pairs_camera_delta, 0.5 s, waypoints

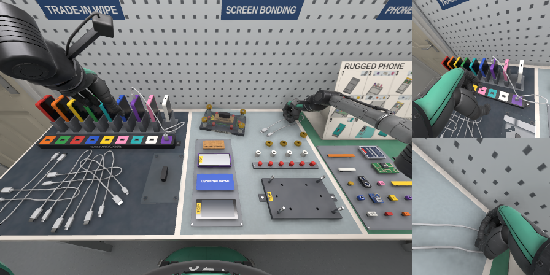R 395 -87 739, -1 66 76, -12 -75 65, 0, tips 18 39 107, 20 52 108, 7 43 70, -10 40 62, -21 40 55. L -239 -82 400, 22 51 83, 64 57 -52, 26, tips 15 -19 124, 15 -75 125, 6 -43 74, -10 -41 66, -21 -39 59. Base. Head 0 43. Camera 487, 0 -67 -74

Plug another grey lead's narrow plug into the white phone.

R: position x=+1 y=-3 z=-5 rotation rx=-0.2 ry=-0.2 rz=-0.4 grip=+1 thumb thumb_x=+0 thumb_y=+5 thumb_z=-2 index index_x=+1 index_y=-5 index_z=-2 middle middle_x=+0 middle_y=+1 middle_z=-5 ring ring_x=+0 ring_y=+0 ring_z=-3 little little_x=+0 little_y=+1 little_z=-3 | L: position x=+0 y=+0 z=+1 grip=-1 thumb thumb_x=+0 thumb_y=+0 thumb_z=+0 index index_x=+0 index_y=+0 index_z=+0 middle middle_x=+0 middle_y=+0 middle_z=+0 ring ring_x=+0 ring_y=+0 ring_z=+0 little little_x=+0 little_y=+0 little_z=+0 | base forward=+0 left=+0 turn_left=+0.0
